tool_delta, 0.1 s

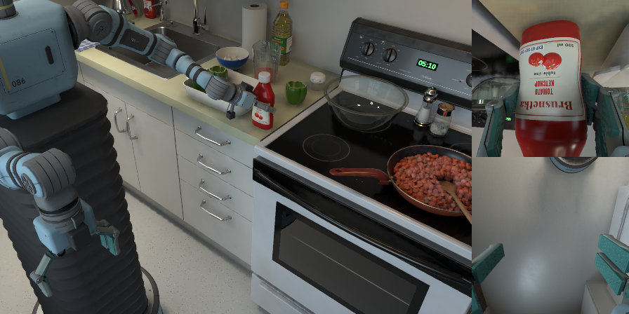R -286 651 515, 0 100 0, 65 0 76, 120. L 99 784 1338, 69 55 48, -57 0 82, 76. Camera 867, 0 60 80, 100 0 0

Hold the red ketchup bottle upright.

R500500500 L486500491500500500490
